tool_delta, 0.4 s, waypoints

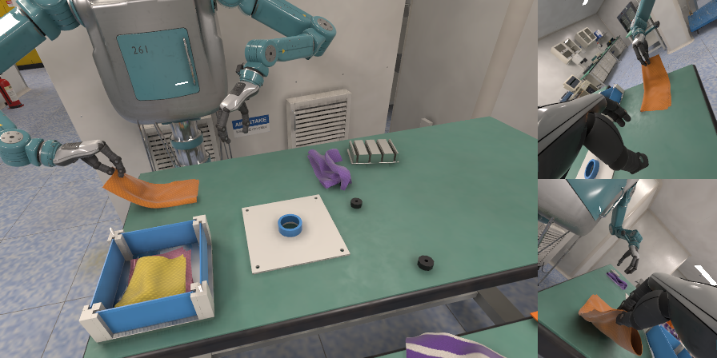R -429 404 654, 52 85 8, 84 -52 13, 0, tips 15 39 125, 22 50 126, 5 50 126. L -122 363 748, -6 100 -6, 63 9 77, 63, tips 15 -8 124, 21 -85 125, 4 -86 125. Base. Camera 503, -5 57 82, 100 8 0

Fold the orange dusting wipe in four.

R499533461523500500500t503523491i497486494m500493496 L500500500500500500501t500500501i500500501m500499500
